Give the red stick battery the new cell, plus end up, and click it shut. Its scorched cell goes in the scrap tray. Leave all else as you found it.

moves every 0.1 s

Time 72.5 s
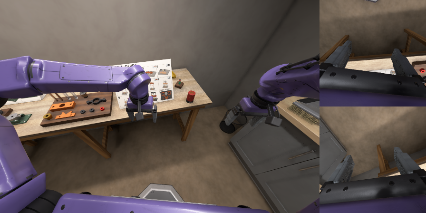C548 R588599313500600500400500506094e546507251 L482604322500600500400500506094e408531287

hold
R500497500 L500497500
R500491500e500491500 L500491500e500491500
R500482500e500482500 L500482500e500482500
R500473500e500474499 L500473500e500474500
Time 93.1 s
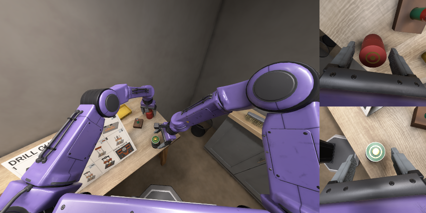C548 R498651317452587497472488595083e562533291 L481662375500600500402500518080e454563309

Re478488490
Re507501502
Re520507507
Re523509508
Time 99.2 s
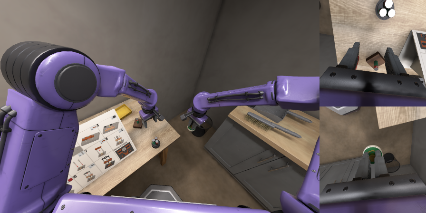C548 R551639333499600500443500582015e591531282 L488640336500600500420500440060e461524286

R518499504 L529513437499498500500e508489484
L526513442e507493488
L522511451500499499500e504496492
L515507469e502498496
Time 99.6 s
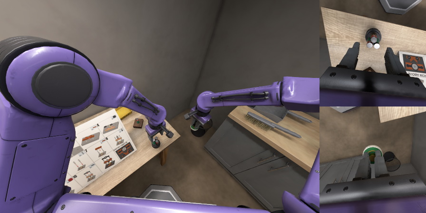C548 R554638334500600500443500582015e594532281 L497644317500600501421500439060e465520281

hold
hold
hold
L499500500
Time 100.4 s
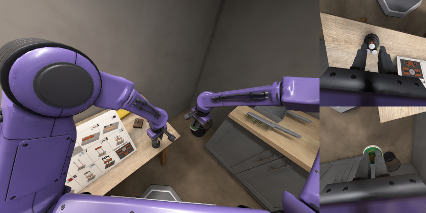C548 R554638334500600500443500582015e594532281 L498646315500600500423500436029e465521282

L501519501500496500500e503513513
L500520500e500514516
L500520500e500514515
L500520500e504514512
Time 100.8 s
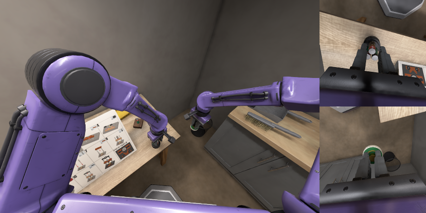C548 R554639333500600500443500582015e594532281 L498653315500600499425500434029e465526286

L500520500e507514509
L500517500e507511506
Le504507504
hold
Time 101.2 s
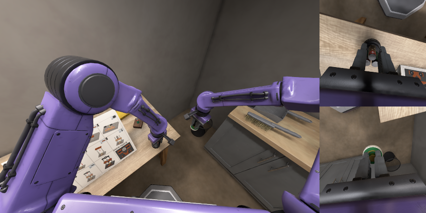C548 R553639333500600500443500582015e594532281 L498658315500600500425500434029e467529289

hold
L500500500500500500471
hold
hold
hold
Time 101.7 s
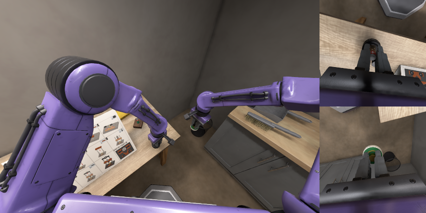C548 R554639334500600500443500582015e594532281 L498658315500600500425500434017e467530289

L500496500
L500488500
L500480500
L500474500
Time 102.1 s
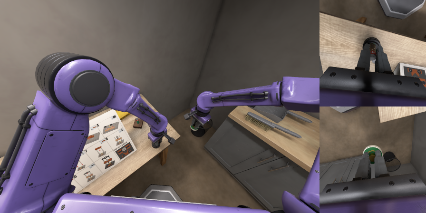C548 R553639333500600500443500582015e594532281 L498654315500600500425500434017e466528288

L499466499
L500454500
L495448506
L486450517
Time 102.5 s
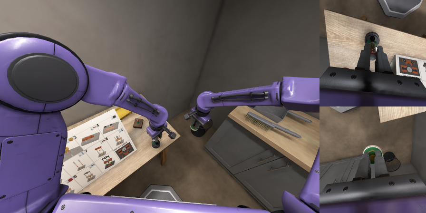C548 R553639334500600500443500582015e594532281 L498639316500600500425500434017e460519282

L476462530e464489498
L467477542e465499509
L460489549e468507517
L457496552e471512519
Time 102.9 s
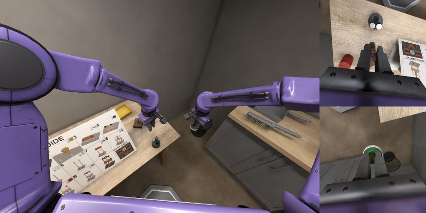C548 R554639334500600500443500582015e594532281 L487631330501600499425500434017e449518283

L457498553e473514520
L457498551e474517519
L456498551e475518519
L455500550e476520518
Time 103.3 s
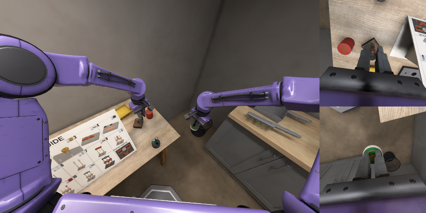C548 R553639334500600500443500582015e594532281 L472630347500600499425500434017e439523290

L454501550
L452502548
L450503546
L449504543
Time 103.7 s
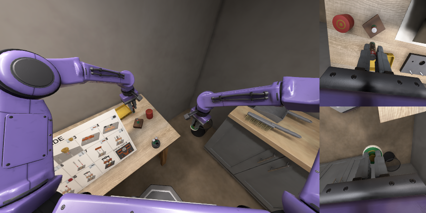C548 R554639333500600500443500582015e594532281 L456631363500600499425500434017e432531296

L448506541
L447507540
L449513538
L452523534
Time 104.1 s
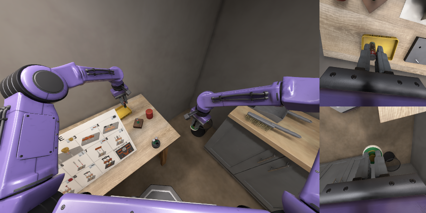C548 R554639334500600500443500582015e594532281 L440633375500600499425500434017e426541302

L463532526
L478538515e494537512
L492533506
L500521501
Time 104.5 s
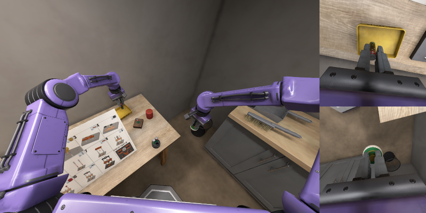C548 R554639333500600500443500582015e594532281 L430645381500600499425499434017e424554306

L502508500
hold
hold
hold
L501510500
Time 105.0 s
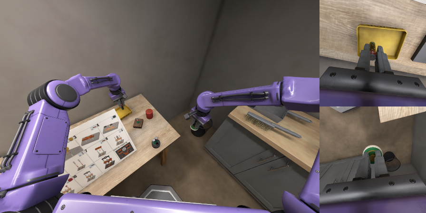C548 R554638334500600500443500582015e594532281 L431647382500600500425500434017e424555307

L501519500
L501527499
L500528500
L500523500
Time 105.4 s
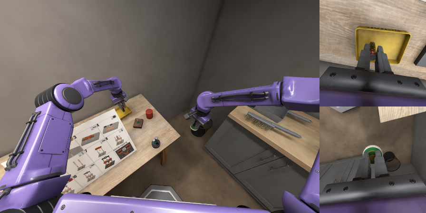C548 R554638333500600500443500582015e594532281 L431654382500600499425500434017e425560308

L500517500501500500523
hold
hold
hold
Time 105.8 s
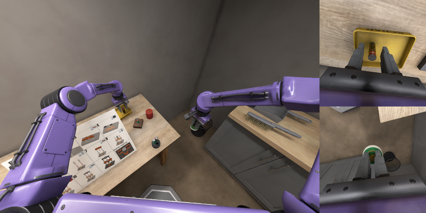C548 R554638333500600500443500582015e594532281 L431659382500600500425500434040e425563309

L499498500
L499486500
L500470499
L506454497
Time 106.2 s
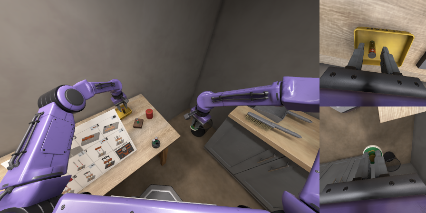C548 R554638333500600500443500582015e594532281 L431655382500600500425500434040e425560308

L513447491500500500510
L528457480
L542473470e508458485
L552488462e513463486
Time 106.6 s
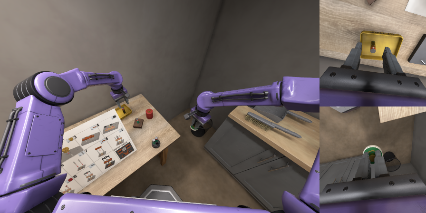C548 R554638334500600500443500582015e594532281 L436641378500600501425501434050e426545304

L555495459
L555500456
L551505456
L539514463
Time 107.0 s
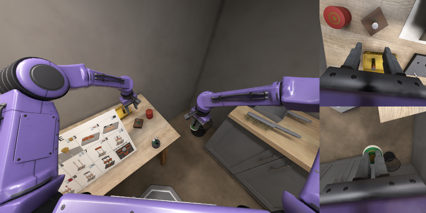C548 R554639333500600500443500582015e594532281 L457640363500600501425500434050e432535299

L525521473
L512519485
hold
hold
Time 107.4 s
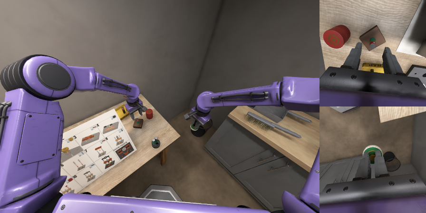C548 R553639333500600500443500582015e594532281 L463646356500600500425500434050e437534299

hold
hold
L500500500
L500505500500500500480
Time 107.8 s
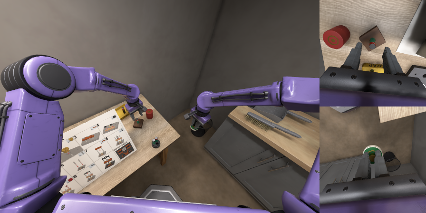C548 R553639334500600500443500582015e594532281 L463646356500600500425500434050e437534299

L499514500
L499521499
L499525499
L500524499e500516509
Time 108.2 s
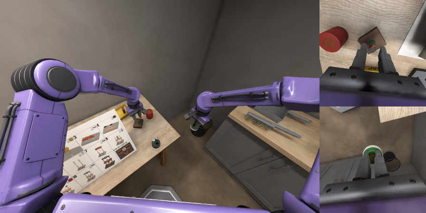C548 R554639333500600500443500582015e594532281 L463651355500600500425500434030e438537301

L500524500e500516509
L500519500
L500512500
hold
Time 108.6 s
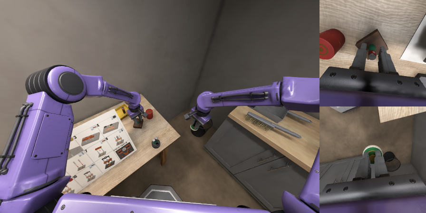C548 R554639333500600500443500582015e594532281 L463658355500600500425500434030e438542304

hold
L500500500500500500470
hold
hold
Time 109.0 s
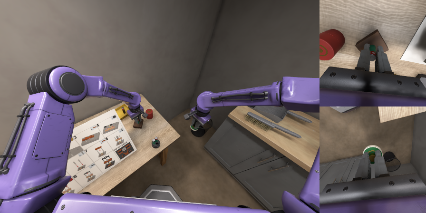C548 R553639334500600500443500582015e594532281 L463659355500600500425500434017e438542304

hold
L500496500
L500488500
L500477500
L500469499
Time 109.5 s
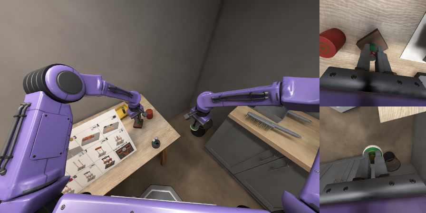C548 R554639333500600500443500582015e594532281 L463655355500600500425500434017e437540303

L500459498
L501448498
L509445491
L522453478e503468475
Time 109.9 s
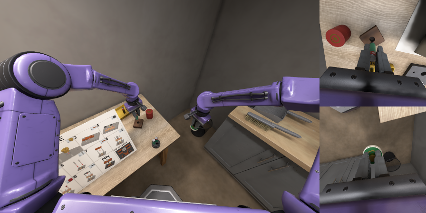C548 R554639333500600500443500582015e594532281 L463642355500600500425500434017e436531297

L535469463e511472476
L542484453
L546494448
L546499447
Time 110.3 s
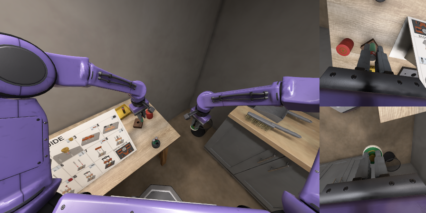C548 R554638334500600500443500582015e594532281 L476632341500600500425500434017e441521289

L546501446
L545502446
L544505447
L541509451
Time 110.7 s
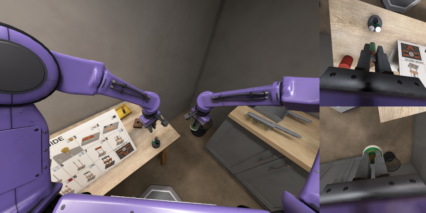C548 R554639334500600500443500582015e594532281 L492632323500600500425500434017e452516281

L532517462
L518527479e521510505
L506535493
R499500501 L499537501
